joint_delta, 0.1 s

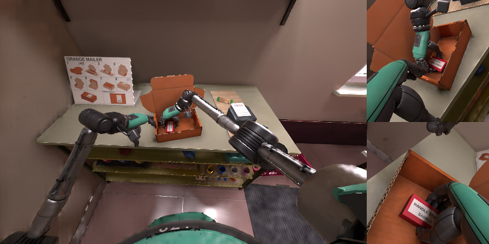R joints 58 5 -48 42 75 -68 -68, 573 5 19, 0 2 -100, 8 100 2, 43, tips 15 19 124, 21 77 125, 4 77 125, -12 76 122, -27 73 109. L joints 15 25 -18 124 33 -82 -1, 444 108 129, 7 -4 -100, -82 57 -8, 96, tips 15 12 123, 21 -105 125, 4 -106 126, -12 -107 122, -28 -105 102. Torso joints 312. Base. Head -7 44. Camera 107 -10 548, 68 -9 -73, -12 -99 1

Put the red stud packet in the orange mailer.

R501498501495501500498486t500500500r500500500l500500500 L501500500499500500500494t500494502i500504501m500504500r500504500l500503502 B500500500
